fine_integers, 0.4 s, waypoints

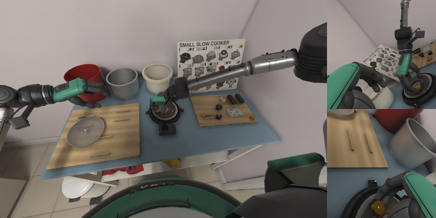R 454 -46 51, 0 -1 -100, 69 73 -1, 29, tips 15 26 124, 24 69 126, 6 69 126, -10 40 65, -22 39 58. L 426 175 197, 20 -55 -81, -27 77 -58, 46, tips 15 -16 125, 24 -77 125, 6 -77 125, -10 -40 66, -21 -39 60. Base. Head -9 48. Camera 102 -12 513, 61 -10 -79, -16 -99 1
45377,-4585,5059,11613,29175,-194,2864,1468,2558,12402,2424,6904,12556,610,6941,12571,-986,4043,6531,-2163,3949,5762,42615,17463,19718,-4846,28502,-9104,4611,1475,-1622,12457,2358,-7749,12544,591,-7717,12514,-969,-4021,6596,-2142,-3943,5952,0,0,0,-1578,8456

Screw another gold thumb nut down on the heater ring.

45577,-4608,5098,6677,30702,-140,2888,1492,2621,12405,2390,6889,12554,611,6949,12570,-985,4044,6588,-2134,3947,5891,42620,17483,19749,-4842,28500,-9101,4608,1503,-1597,12458,2358,-7669,12542,588,-7637,12510,-973,-4017,6573,-2124,-3945,5963,18,0,-1,-1574,8457
